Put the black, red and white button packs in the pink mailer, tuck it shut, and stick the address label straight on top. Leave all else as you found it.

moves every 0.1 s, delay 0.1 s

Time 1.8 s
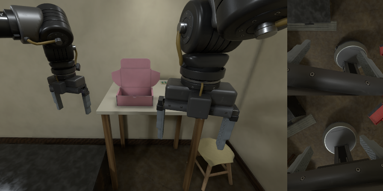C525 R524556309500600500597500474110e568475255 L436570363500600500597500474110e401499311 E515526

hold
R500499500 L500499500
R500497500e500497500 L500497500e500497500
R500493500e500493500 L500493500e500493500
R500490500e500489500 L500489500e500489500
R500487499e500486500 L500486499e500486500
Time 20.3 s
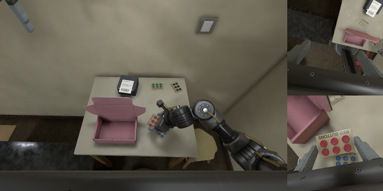C556 R512675324456585528557502582085e594634273 L404560347500600500600500499110e383489289 E500556

R458494481499518500500e462507508
R453498492499518499500e447509505
R449502499499518498500e441508501
R448503502499518498500e447500509
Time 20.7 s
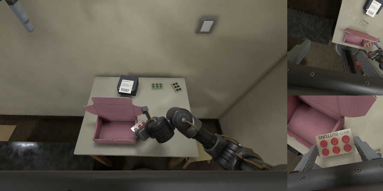C556 R493673317466586538577502564085e578638274 L404560347500600500600500499110e383489288 E500556

R449503503499518498500e452491520
R453502504499516498500
R465502503500512498500
R477501502500508499500
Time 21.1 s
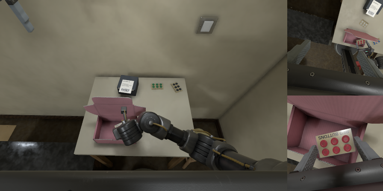C556 R473674318479588543591500542085e556636281 L404560347500600500600500499110e383489289 E500556

R489501501500504500500
hold
hold
hold
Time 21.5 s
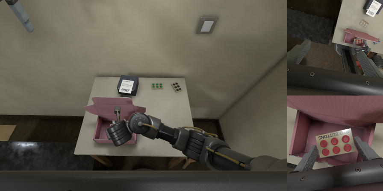C556 R468674319482588545593500537085e550633284 L404560347500600500600500499110e383489289 E500556

R501506501
R500514503499500500500
R499524505498500500500
R499531506498500499500
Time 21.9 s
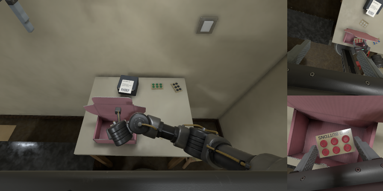C556 R468678320482588544593500537085e551632286 L404560347500600500600500499110e383489289 E500556

R500535507498500499500
R500534507e497489515
R500527506499499500500e496491511
R500518504499499500511e497495505
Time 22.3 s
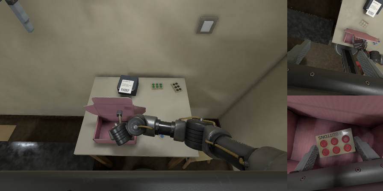C556 R468693322483589542593500537085e550627293 L404560347500600500600500499110e383489288 E500556

R500509501499500500500e498499501
hold
hold
hold
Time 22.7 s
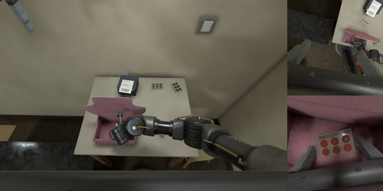C556 R468696323483590541593500538096e549626294 L404560347500600500600500499110e383489289 E500556

hold
R501492499
R500483498501500500500
R500471497502500501500
R501461496502500501500
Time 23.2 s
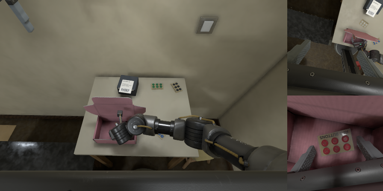C556 R468693323483589541593500538096e550627294 L404560347500600500600500499110e383489288 E500556

R507459497502500501500
R517466499503499500479
R532478502503499500500
R545489506503499499500
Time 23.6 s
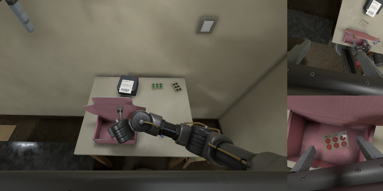C556 R471677322482588544592500539091e553632287 L404560347500600500600500499110e383489289 E500556

R553496508503499499500
R555499509503499499500e546503492
R554502513502499500500e550495502
R551504517502500500500e554485514
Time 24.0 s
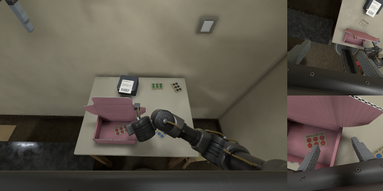C556 R492674324481586548592498540075e570636280 L404560347500600500600500499110e383489289 E500556

R550507521502500500500e560475522
R549508525502500501500e559468522
R545508529e551469517
R542508533501501501500e540473510
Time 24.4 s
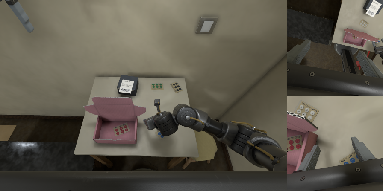C556 R513676333481584550591497540075e595627287 L404560347500600500600500499110e383489288 E500556

R537507538502501501500e530478507
R534505541502501501500e522482506
R532505544501501502500e516485506
R532505545501502502500e511486507
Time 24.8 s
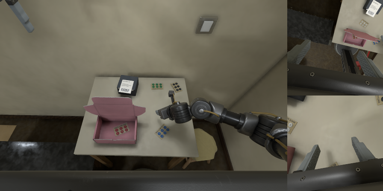C556 R529679348480583552592497539075e608617291 L404560347500600500600500499110e383489289 E500556

R533505545502502501500
R533504545502502501500
R532505544502501501500
R531505543502501501500
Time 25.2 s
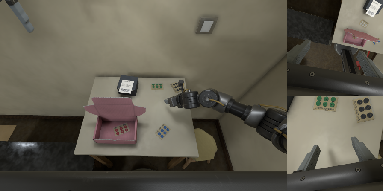C556 R544682368480582554593499537075e611612294 L404560347500600500600500499110e383489288 E500556

R531505542501501501500
R530504541501502502500
R523504531e493492512
R514502520501501500500e495494509
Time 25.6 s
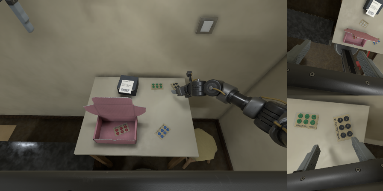C556 R557684386479580556594500535075e609608299 L404560347500600500600500499110e383489288 E500556

R507500509e498497504
hold
hold
hold
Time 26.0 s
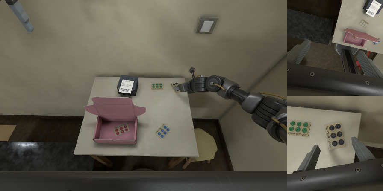C556 R561684391479580557594500535075e608607302 L404560347500600500600500499110e383489288 E500556

R499504502
R497509506
R495515511
R493520515
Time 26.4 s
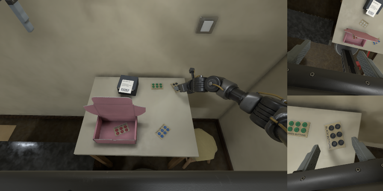C556 R560686392479580557594500535075e606607302 L404560347500600500600500499110e383489289 E500556

R493522516
R494519515
R496513510
R498508506
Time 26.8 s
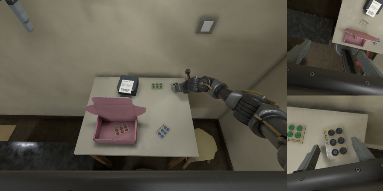C556 R558695399479580557594500535075e593609307 L404560347500600500600500499110e383489288 E500556

R500504502
hold
hold
R501500500500500500476
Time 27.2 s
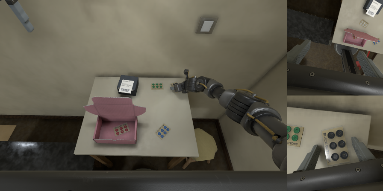C556 R557697400479580557594500535075e588610309 L404560347500600500600500499110e383489289 E500556

hold
hold
hold
hold
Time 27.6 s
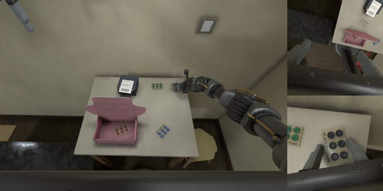C556 R557697400479580557594500535054e588610309 L404560347500600500600500499110e383489288 E500556

hold
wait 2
R500494500
R499488499
R496482492500498501500
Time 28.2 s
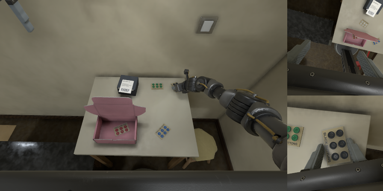C556 R557696400479580557594500535053e589609309 L404560347500600500600500499110e383489288 E500556

R491479481500496501500
R486481468499494500500e535498484
R480485458499493500500e532500482
R477488452499492501500e528501481
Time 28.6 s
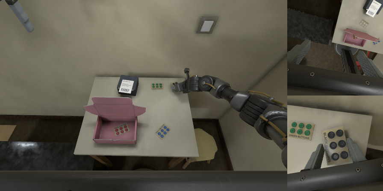C556 R554688393476580555592500539053e601608304 L404560347500600500600500499110e383489288 E500556

R476490449499491501500
R476490450499491501500
R476491450498491501500
R476490450498491501500
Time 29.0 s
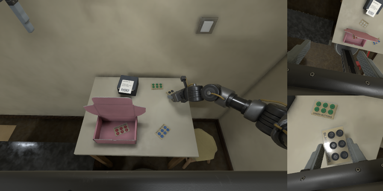C556 R544684372469580551587501550053e612610296 L404560347500600500600500499110e383489289 E500556

R476490451499491500500e511501489
R475490450499491500500e509501491
R476490450498491501500e507502492
R476490450498491501500
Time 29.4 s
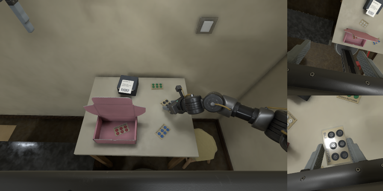C556 R534679351463581546580502560053e616611291 L404560347500600500600500499110e383489289 E500556

R475490451499491501500
R471491454499491501500
R466491457499491501500
R460492463500490502500
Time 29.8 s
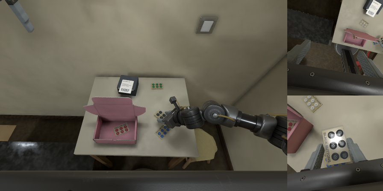C556 R523675330457581539571505570053e617613287 L404560347500600500600500499110e383489289 E500556

R456494471501489502500e475513507
R450498482502489502500e467513511
R447500493503488503500e462512513
R445502500504488503500e460511513
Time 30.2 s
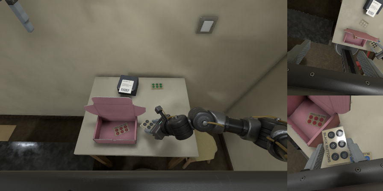C556 R504672318449580533559505580053e606619290 L404560347500600500600500499110e383489289 E500556

R444503503504488503500
R445502504504489503500
R450502503504489503500
R462502502503492502500
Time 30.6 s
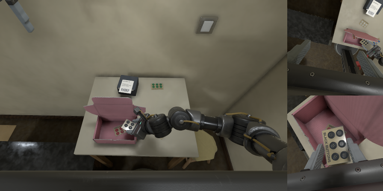C556 R480673319441576528544502590053e588623295 L404560347500600500600500499110e383489288 E500556

R475501501502495502500
R489500501501497501500
hold
R500499500
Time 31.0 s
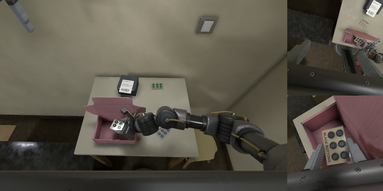C556 R469674319436573524536500593053e578624297 L404560347500600500600500499110e383489288 E500556

hold
R500500500
R500505501
R500511502500500499500e497500501
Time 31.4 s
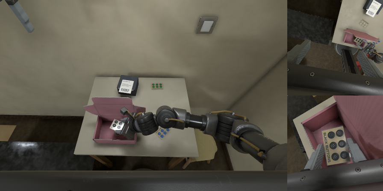C556 R468674319436573524536500593053e578624297 L404560347500600500600500499110e383489289 E500556

R501520504499500497500e493500501
R501528506498500496500e490502500
R500532506498500495500e487503498
R500531506499500496500e487503498
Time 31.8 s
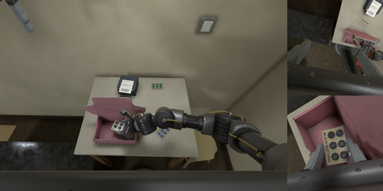C556 R468682321439576523536500593053e575624297 L404560347500600500600500499110e383489289 E500556

R500523504499500497500
R502516503499501497511
hold
R501502500
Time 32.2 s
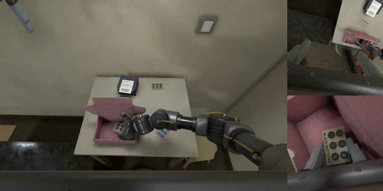C556 R469692323443579522536500593053e571625297 L404560347500600500600500499110e383489289 E500556

hold
hold
hold
R500492499500500501500
R500483498501500503500
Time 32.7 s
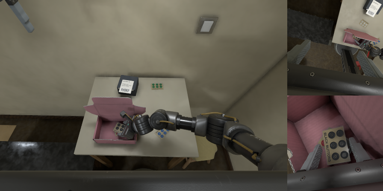C556 R469693323444580522536500593064e571626297 L404560347500600500600500499110e383489289 E500556

R500470498502500504500 L501500500
R500461496502500505500 L502502500500501500465e502498498
R502462496502500505500 L505509499501505500500e499500499
R504468497501501505500 L508517498501509500500
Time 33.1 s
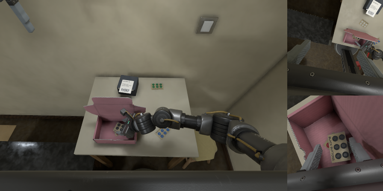C556 R469681322439576524536500593064e576624297 L404561347500600500600500499110e383488288 E500556

R507478498501502503500 L512527499501513500500
R508486499500503502500 L515535500502517500500
R510490500500503501500 L517539499502518499500
R510491500500503501500 L518538499502518499500
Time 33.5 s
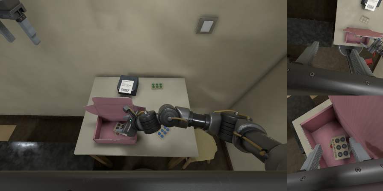C556 R471671321437573526539500592064e581623298 L409571347500600502598500480075e381493291 E500556

R510491499500503500500e510496501 L518537499502519499500e493523515
R510491499500503500500e509496502 L519537498502519499500e494524516
R510490499500503501500 L518538498502519500500e495527517
R510491499500503501500 L517538500502519500500e498527518
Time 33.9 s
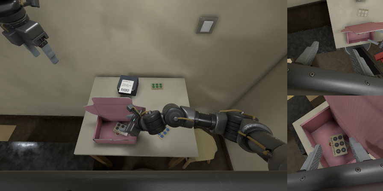C556 R475667321437572529543501590064e585622298 L417588346502600504589500454075e378502297 E500556

R509491498 L517538503502518499500e501526519
R509491498500502500500 L518540507502519498500e502530521
R509491498 L518541513501519498500e505532523
R509492497 L516542518500518497500e511530523
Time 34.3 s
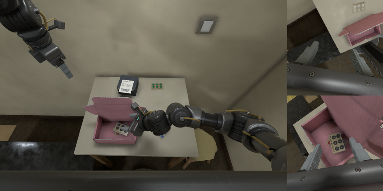C556 R480663320438572532546501589064e589621297 L424604348504600506573501432075e378513305 E500556

R508493497 L516541522500518497500
R508493496 L516541523501519497500
R508492496 L517541523501519497500
R508492496 L516541521501518497500e517535520
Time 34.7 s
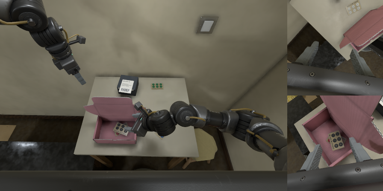C556 R483660319438572532547501588064e592620297 L431622356509599504551498414075e384526315 E500556

R509493496 L518542518501518497500
R511495495500499500500 L520543514501518496500
R513497493500498500500 L525543507501518495500
R515498492500497500500 L530543500501518494500
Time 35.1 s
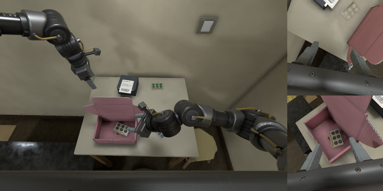C556 R487657317438572532546501589064e596618297 L439640364515599501526497404075e393540323 E500556

R516500491500496499500 L532543496501517494500
R517501491500496499500 L533544494501517494500
R516501490500497499500 L533544494501517494500
R517501491500497499500 L533544494501517494500
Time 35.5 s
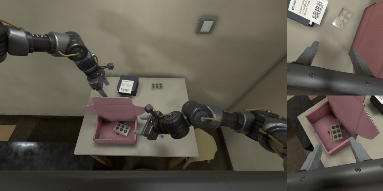C556 R494657313437572528542501591064e603616295 L452659363523597497500497400075e402555328 E500556

R516501491500496499500 L532542493501516494500
R516501492 L530539493501515494500
R512501493500498500500 L522530495501511496500
R507501495500498500500 L515520497501508497500
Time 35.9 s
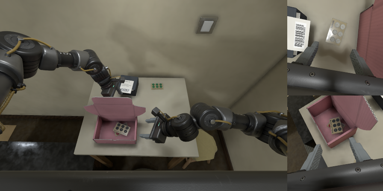C556 R501657309437573526538500593064e610614292 L466677360530595491476498403075e413570329 E500556

R503500498 L507509499
hold
hold
hold
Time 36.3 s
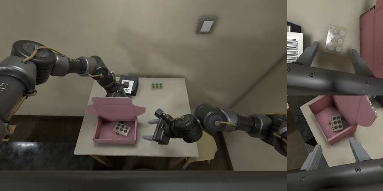C556 R503657308436573525536500593064e612614291 L470683359532594489469500405075e418575329 E500556

L501504499
L503509499
L505517498
L507523497
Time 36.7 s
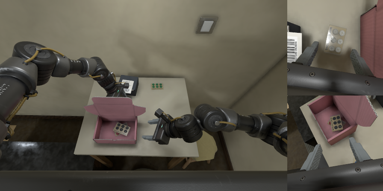C556 R503657308436573525536500593064e612614291 L470685359532594489469500405075e419576329 E500556

L508525497500501500500e513526493
L507523497
R500500499 L505517497
L503509499
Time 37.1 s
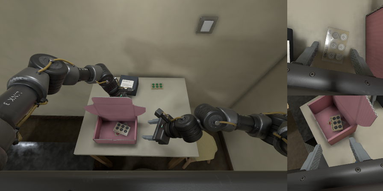C556 R503657308436573525536500593064e612614291 L473694358532594489468499405075e424586327 E500556

L501504500
hold
L500500500
L500500500500500500475
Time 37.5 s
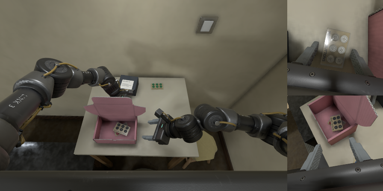C556 R503657308436573525536500593064e612614291 L474697357532594489468500405075e426588326 E500556

hold
hold
hold
hold
hold
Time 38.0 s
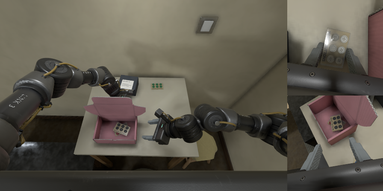C556 R503657308436573525536500593064e612614291 L474697357532594489468500405053e426588326 E500556

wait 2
L500494500
L499488500500499500500
L492482501500498499500
L483480502499495497500
